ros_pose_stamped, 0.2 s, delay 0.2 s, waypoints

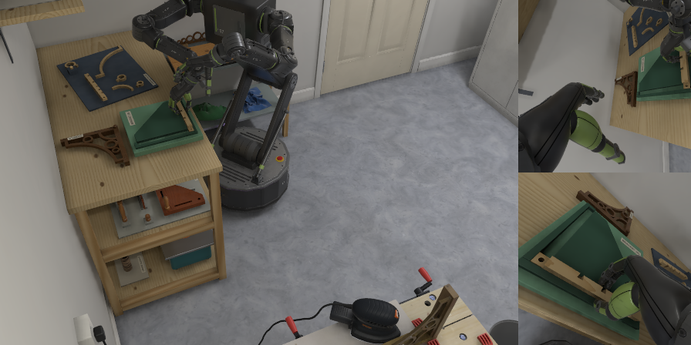R 445 -24 54, -1 1 -100, 80 -60 -1, 25, tips 15 27 125, 23 67 125, 7 67 125, -10 43 56, -22 42 51. L 612 196 361, 40 -13 -91, -1 99 -14, 96, tips 15 12 123, 21 -106 124, 4 -106 125, -13 -107 122, -28 -104 102. Base. Camera 1728 1132 1370, -61 -36 -71, -52 86 0
right_pose: {position: {x: 0.4447, y: -0.0235, z: 0.0541}, orientation: {x: -0.895, y: -0.446, z: 0.003, w: 0.007}}
right_gripper: {position: 0.0246}
right_thumb: {thumb_x: 0.0145, thumb_y: 0.0269, thumb_z: 0.1247}
right_index: {index_x: 0.0231, index_y: 0.0666, index_z: 0.1245}
right_middle: {middle_x: 0.0070, middle_y: 0.0665, middle_z: 0.1246}
right_ring: {ring_x: -0.0103, ring_y: 0.0430, ring_z: 0.0561}
right_little: {little_x: -0.0221, little_y: 0.0421, little_z: 0.0508}
left_pose: {position: {x: 0.6118, y: 0.1963, z: 0.3609}, orientation: {x: -0.019, y: 0.976, z: -0.069, w: 0.204}}
left_gripper: {position: 0.0960}
left_thumb: {thumb_x: 0.0150, thumb_y: 0.0120, thumb_z: 0.1231}
left_index: {index_x: 0.0211, index_y: -0.1057, index_z: 0.1242}
left_middle: {middle_x: 0.0040, middle_y: -0.1062, middle_z: 0.1253}
left_ring: {ring_x: -0.0126, ring_y: -0.1069, ring_z: 0.1215}
left_little: {little_x: -0.0282, little_y: -0.1044, little_z: 0.1022}
base: {forward: 0.0000, left: 0.0000, turn_left: 0.000}

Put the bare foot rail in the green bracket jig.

right_pose: {position: {x: 0.4499, y: -0.0321, z: 0.0841}, orientation: {x: -0.895, y: -0.446, z: 0.005, w: 0.004}}
right_gripper: {position: 0.0329}
right_thumb: {thumb_x: 0.0155, thumb_y: 0.0240, thumb_z: 0.1247}
right_index: {index_x: 0.0238, index_y: 0.0721, index_z: 0.1255}
right_middle: {middle_x: 0.0060, middle_y: 0.0696, middle_z: 0.1257}
right_ring: {ring_x: -0.0102, ring_y: 0.0417, ring_z: 0.0627}
right_little: {little_x: -0.0211, little_y: 0.0400, little_z: 0.0559}
left_pose: {position: {x: 0.6121, y: 0.1969, z: 0.3605}, orientation: {x: -0.019, y: 0.976, z: -0.069, w: 0.204}}
